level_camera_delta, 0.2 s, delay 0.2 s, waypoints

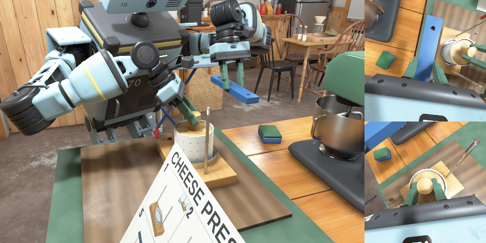R 33 308 691, 62 79 -5, -8 0 -100, 35. L 153 250 800, 12 93 -35, -94 0 -33, 37. Base. Camera 476, 0 42 91, 100 0 0

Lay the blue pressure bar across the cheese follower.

R500507500500500501465 L500500500500500499490 B500500500
